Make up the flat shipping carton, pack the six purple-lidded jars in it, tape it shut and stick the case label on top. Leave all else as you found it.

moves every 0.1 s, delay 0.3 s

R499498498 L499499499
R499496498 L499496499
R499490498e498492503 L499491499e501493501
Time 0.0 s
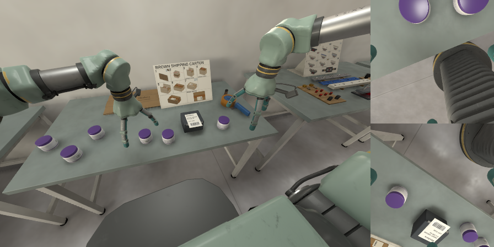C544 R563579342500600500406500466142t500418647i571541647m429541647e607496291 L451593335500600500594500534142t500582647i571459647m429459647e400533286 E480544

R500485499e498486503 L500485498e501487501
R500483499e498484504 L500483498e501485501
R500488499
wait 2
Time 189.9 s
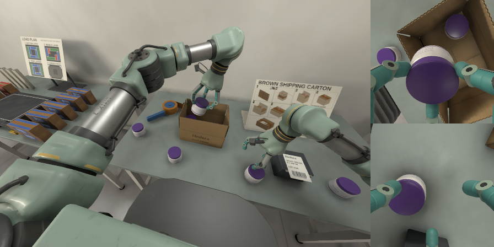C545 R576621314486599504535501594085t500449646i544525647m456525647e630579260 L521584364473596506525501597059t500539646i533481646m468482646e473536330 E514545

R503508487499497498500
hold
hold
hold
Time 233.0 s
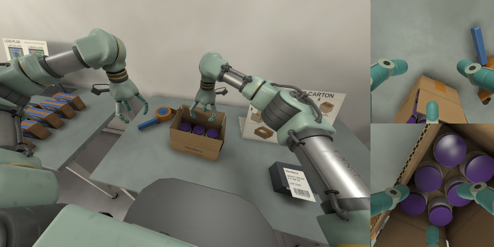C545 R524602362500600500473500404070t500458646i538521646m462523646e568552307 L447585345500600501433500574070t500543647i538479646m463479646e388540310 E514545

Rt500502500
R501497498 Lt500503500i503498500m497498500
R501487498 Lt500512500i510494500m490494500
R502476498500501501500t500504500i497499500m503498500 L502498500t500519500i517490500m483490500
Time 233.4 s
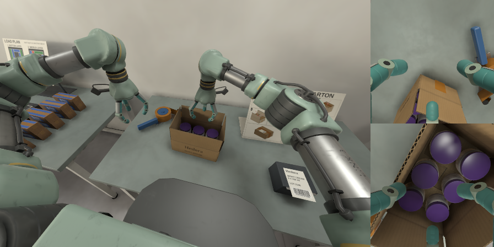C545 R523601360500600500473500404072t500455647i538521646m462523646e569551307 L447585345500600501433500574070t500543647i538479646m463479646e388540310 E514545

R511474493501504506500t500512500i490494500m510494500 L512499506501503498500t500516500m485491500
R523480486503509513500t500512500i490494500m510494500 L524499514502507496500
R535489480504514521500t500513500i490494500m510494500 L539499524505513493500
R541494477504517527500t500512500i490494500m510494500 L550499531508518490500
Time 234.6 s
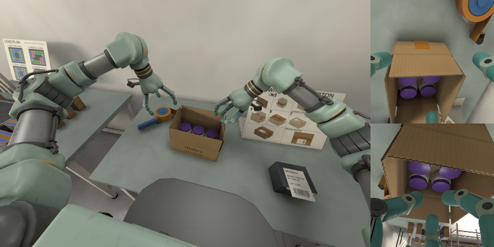C545 R543593349448584513446479418026t500480646i518511646m481511646e610563289 L476586365526595515469493595111t500564647i555469647m445468647e402550322 E514545

R507498495499502505500 L532499521509510495500
hold
hold
hold
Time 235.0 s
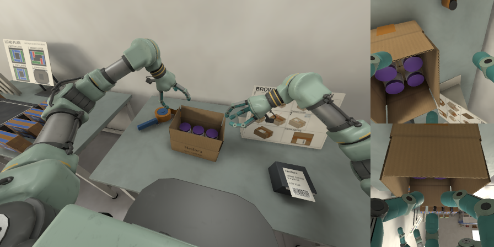C545 R551592344433572517444466425026t500479646i518511646m481511646e621573276 L492586376539589523488480597111t500564647i555469647m445468647e412558328 E514545

R499498498 L501498499
hold
hold
B499507492
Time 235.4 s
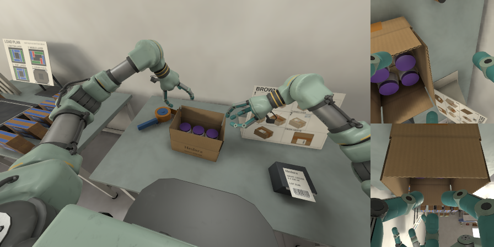C545 R551592344432572517444465425027t500479646i519511646m481511646e622574275 L496586378541588525491477597111t500564647i555469647m445468647e416560329 E514545

B498518481
B497525473
B497520479
hold
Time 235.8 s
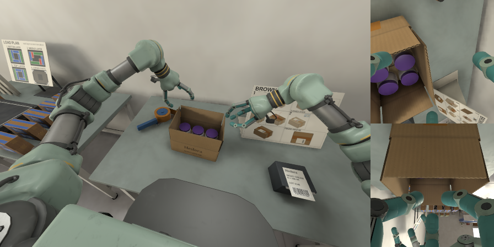C545 R550592344432571517444465425027t500479646i519511646m481511646e620574275 L495586378541588525491477597111t500564647i555469647m445468647e414560329 E514545

hold
hold
hold
hold
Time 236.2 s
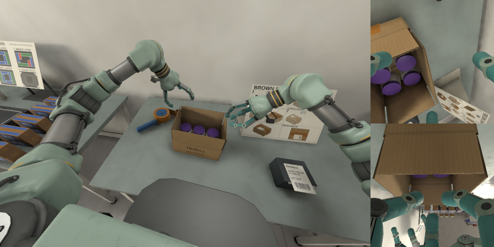C545 R552592344433572517443465425027t500479646i519511646m481511646e624574275 L496586378542587525490477597111t500564647i555469647m445468647e418560329 E514545

hold
hold
hold
hold
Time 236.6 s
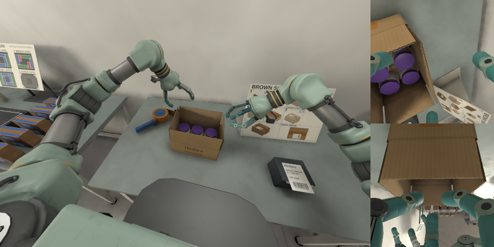C545 R551592344432571517444465425027t500479646i519511646m481511646e621574275 L496586378541588525491477597111t500564647i555469647m445468647e415560329 E514545

hold
R504511498 L497511500
R506523497 L494523500
R503534498 L496534500
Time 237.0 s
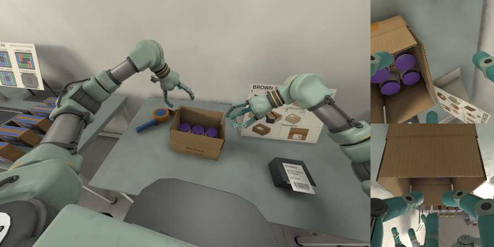C545 R551592344432572517444465425027t500479646i519511646m481511646e622574275 L496586378542588525490477597111t500564647i555469647m445468647e416560329 E514545

R498536500 L501536499
R496527500 L504527498
R497516500 L504515498
hold
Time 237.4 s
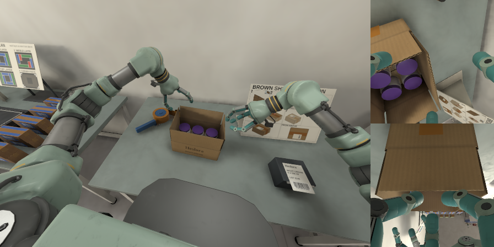C545 R552600344432572517444465425027t500479646i519511646m481511646e622579273 L495594378541588525491477597111t500564647i555469647m445468647e415566328 E514545

hold
hold
hold
hold
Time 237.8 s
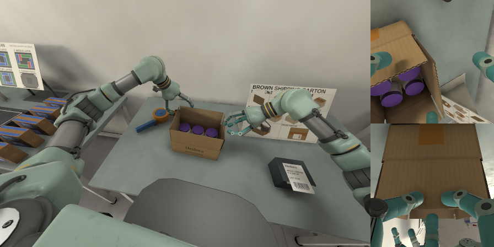C545 R551605344432572517444465425027t500479646i519511646m481511646e621582273 L496598378542588525491477597111t500564647i555469647m445468647e415568327 E514545

hold
R499499499
L499499499
hold
R499498499
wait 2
R494498501500501499500 L506498498501500501500
R488498502 L512498497
R481499504 L518498495
R478500505 L521499494
